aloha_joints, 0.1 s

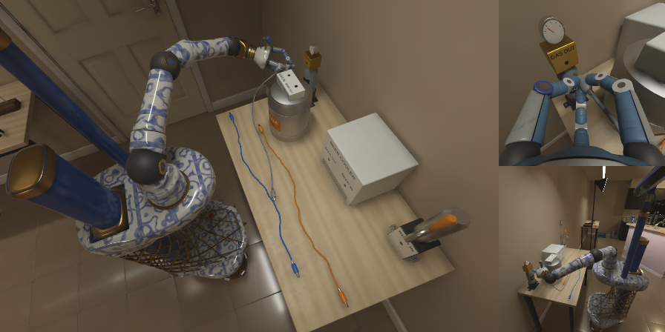R joints -67 69 -43 60 141 -54 54, 675 320 1047, 80 -50 -33, -59 -58 -56, 13, tips 0 -11 145, 15 6 145, -14 6 146. Torso joints 586. Base. Camera 297 -464 1760, 7 49 -87, 93 -34 -11
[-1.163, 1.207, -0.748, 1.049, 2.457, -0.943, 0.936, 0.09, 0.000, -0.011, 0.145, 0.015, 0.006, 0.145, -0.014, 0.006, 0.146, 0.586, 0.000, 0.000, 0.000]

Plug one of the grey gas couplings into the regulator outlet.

[-1.112, 1.257, -0.729, 0.959, 2.452, -0.987, 0.944, 0.00, 0.000, -0.008, 0.144, 0.004, 0.003, 0.140, -0.001, 0.003, 0.139, 0.586, 0.000, 0.000, 0.000]
